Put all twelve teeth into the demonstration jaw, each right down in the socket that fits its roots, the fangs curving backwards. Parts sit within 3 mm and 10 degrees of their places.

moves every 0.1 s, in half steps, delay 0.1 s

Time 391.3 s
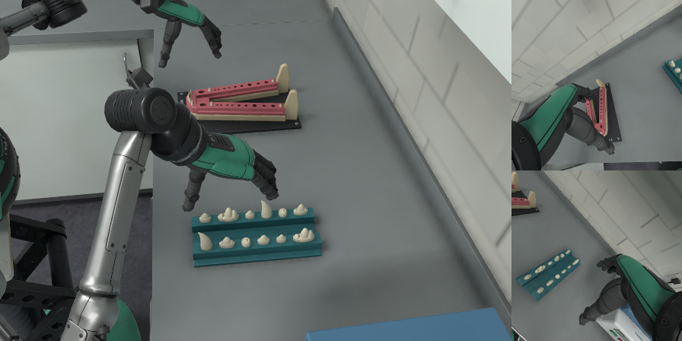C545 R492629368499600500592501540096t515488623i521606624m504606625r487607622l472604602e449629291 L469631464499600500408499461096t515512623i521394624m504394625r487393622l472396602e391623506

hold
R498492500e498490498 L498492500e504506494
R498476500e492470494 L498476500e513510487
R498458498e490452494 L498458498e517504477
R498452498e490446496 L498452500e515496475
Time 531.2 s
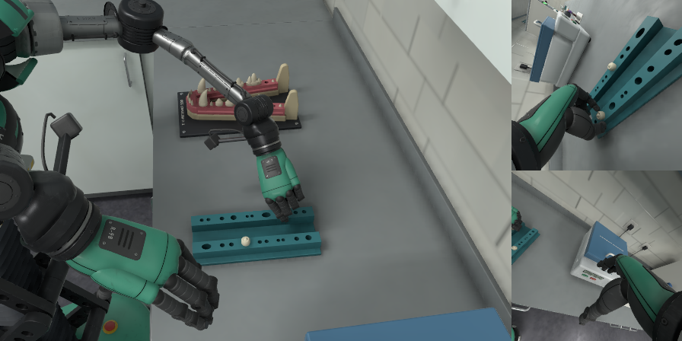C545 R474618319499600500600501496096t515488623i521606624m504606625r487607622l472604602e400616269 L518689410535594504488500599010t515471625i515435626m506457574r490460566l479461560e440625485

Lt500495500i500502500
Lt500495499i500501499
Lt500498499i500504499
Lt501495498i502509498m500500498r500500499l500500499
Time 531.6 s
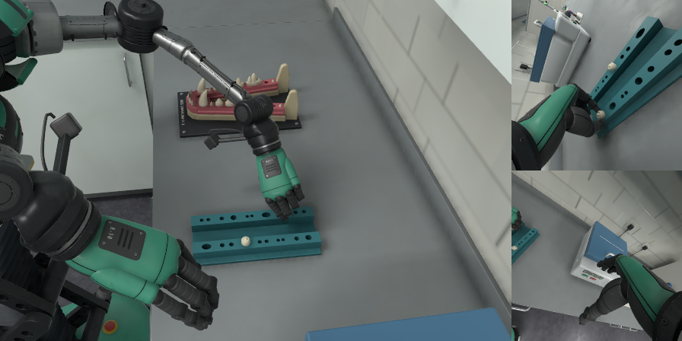C545 R474618319499600500600501496096t515488623i521606624m504606625r487607622l472604602e400616269 L518689410535594504488500599005t515467625i515437626m506456574r490460566l479461560e440625485

Li502510498m500500497r500500497l500500497
L500494500t501494499m500500497
L498484502i501507498m500500497r500500497
L498466504m500500497r500500497l501499498
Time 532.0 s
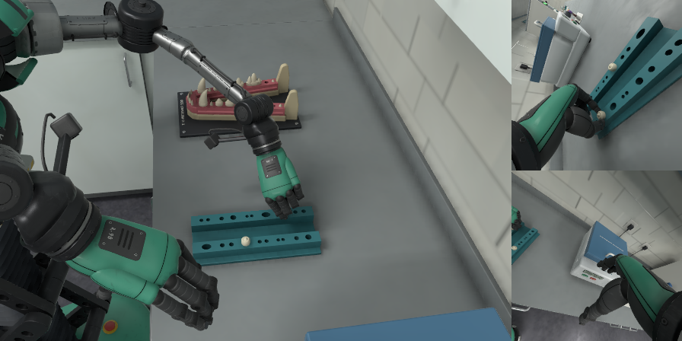C545 R474618319499600500600501496096t515488623i521606624m504606625r487607622l472604602e400616269 L518688410535594504488500599004t515468625i516440626m506456571r490460563l478461557e440625485

L500446506i500506498m500500497l501499498
L499438524
L497440554500502502500m500500497r500499498l500500498
L496456584500504502500
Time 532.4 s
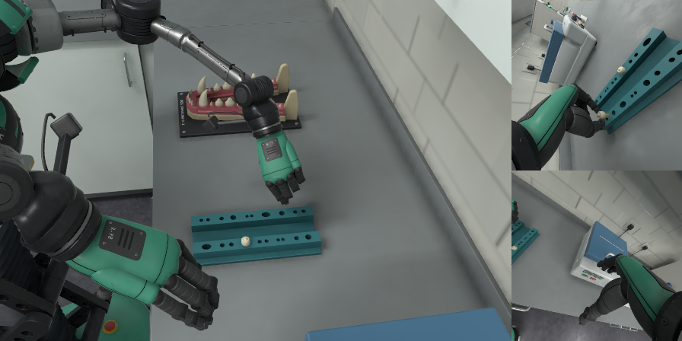C545 R474618319499600500600501496096t515488623i521606624m504606625r487607622l472604602e400616269 L518678413535594504488500599004t515468625i516440626m507456568r490460561l479460555e439621488

L497468600500504500500e466484548
L497482608500504500500
L497486608500504502500
L497494608502506502500
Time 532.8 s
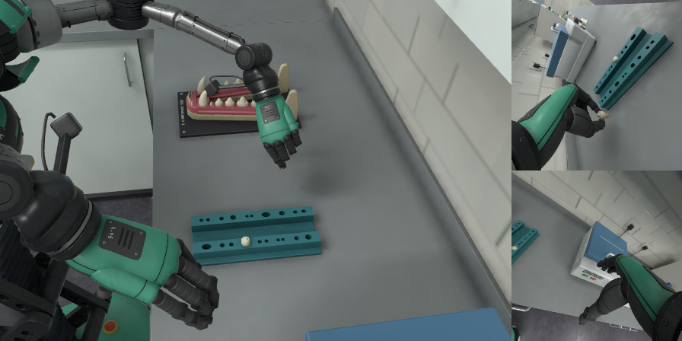C545 R474618319499600500600501496096t515488623i521606624m504606625r487607622l472604602e400616269 L517672433535594503491500600004t515468625i516440626m507456566r490459559l479460553e432618498

L497496606
L497498608500504500500
L497498608500504502500e471496523
L497500608500506502500e477494517
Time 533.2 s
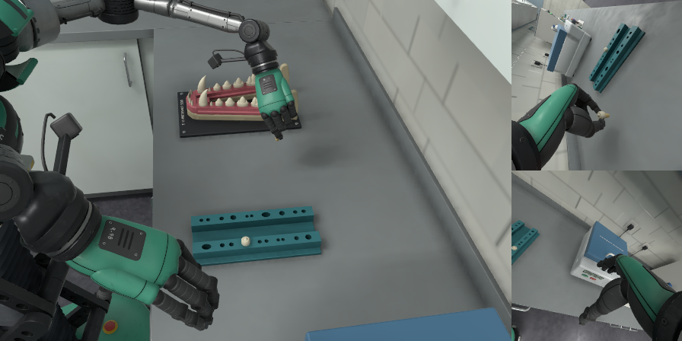C545 R474618319499600500600501496096t515488623i521606624m504606625r487607622l472604602e400616269 L517671455534594502494500600004t515468625i516440626m507456566r490459559l479460553e424619505

L497502606e483496513
L497506608502504500500e488500509
L497508606502504500500e494502504
L497510600502504500500e500500500
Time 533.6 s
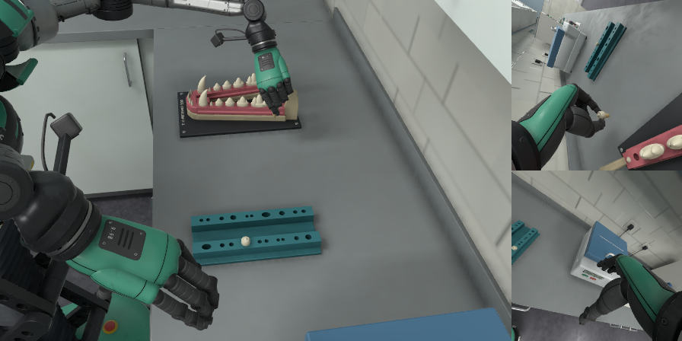C545 R474618319499600500600501496096t515488623i521606624m504606625r487607622l472604602e400616269 L516672478534594502498499600004t515468625i516440626m507456566r490459559l479460553e420618508

L498514586
L497520566500502502500
L498520540
L499516518
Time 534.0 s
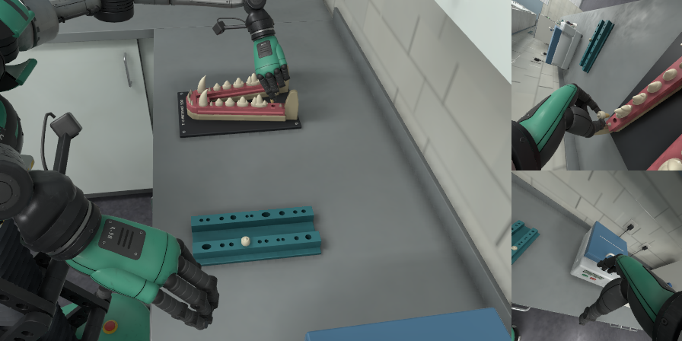C545 R474618319499600500600501496096t515488623i521606624m504606625r487607622l472604602e400616269 L515675494534594501500500600004t515468625i516440626m507456566r490459559l479460553e421619507

L500508506502500500500
Lt502493498i501505499
hold
hold
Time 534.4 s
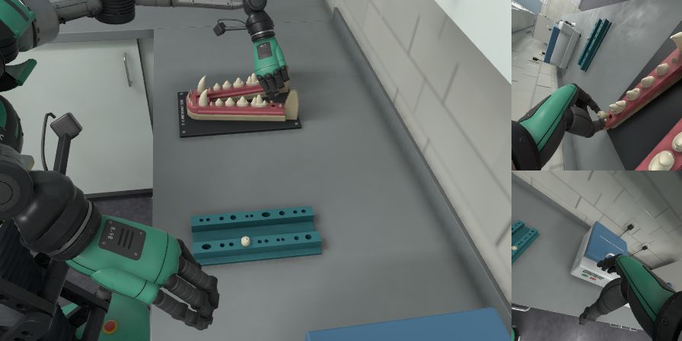C545 R474618319499600500600501496096t515488623i521606624m504606625r487607622l472604602e400616269 L515676495534594501500499600004t515467625i516440626m507456566r490459559l479460553e422620506

hold
hold
hold
L504504502498500498500
L506508504496500496500
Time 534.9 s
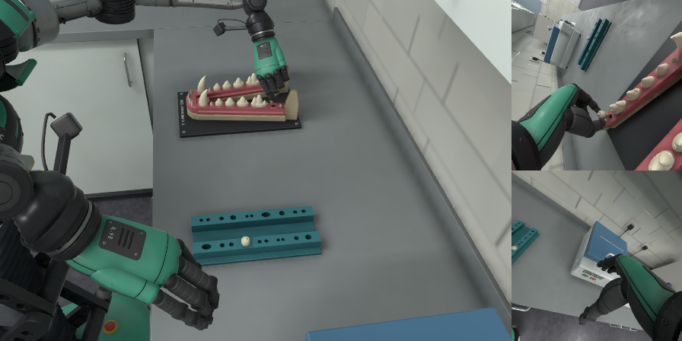C545 R474618319499600500600501496096t515488623i521606624m504606625r487607622l472604602e400616269 L515676495534594501500499600004t516467624i516439626m507456566r490459559l479460553e422620506

L504510504
L502510502498500498500
L500512500
L498514500
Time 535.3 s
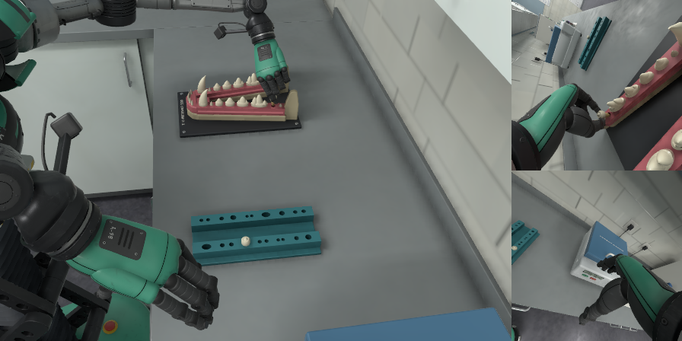C545 R474618319499600500600501496096t515488623i521606624m504606625r487607622l472604602e400616269 L516679496535593499500501600004t516467624i516439626m507456566r490459559l479460553e422621506

L500516498
L500516500
L500516500i501507498
L500512500
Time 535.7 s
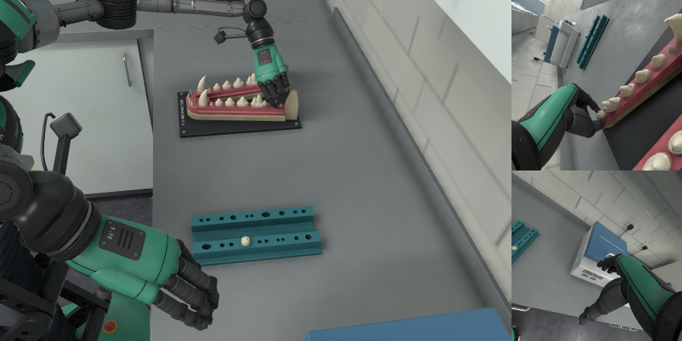C545 R474618319499600500600501496096t515488623i521606624m504606625r487607622l472604602e400616269 L516682496536593499500501600004t516467624i516439626m507456566r490459559l479460553e423622505

hold
hold
hold
hold
